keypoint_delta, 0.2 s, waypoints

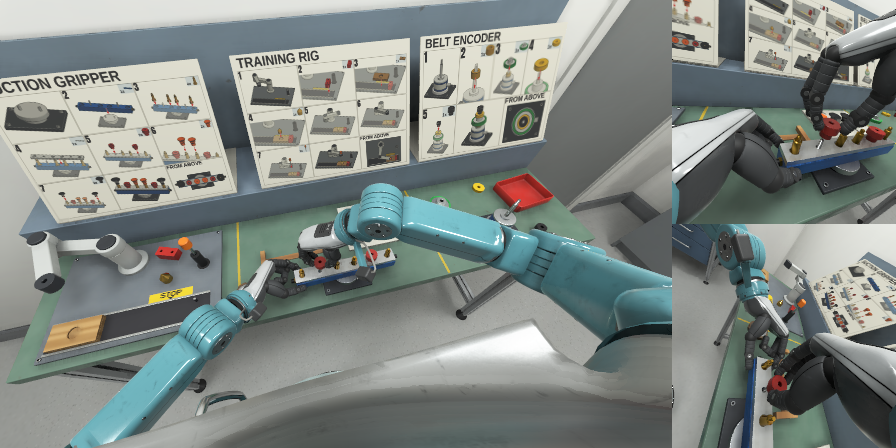R -36 508 261, 0 100 0, -96 0 29, 20, tips 15 28 124, 22 63 126, 4 63 125. L -86 570 248, 76 62 20, 25 0 -97, 17, tips 15 -25 124, 14 -69 125, 6 -45 63. Base. Head -14 54. Camera 616, 0 81 58, 100 0 0

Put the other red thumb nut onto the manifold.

R498503499486500504514500496t501513496i499491497m500496498 L500500500496500514504500485t503465486i507536484m500500500 B500500500
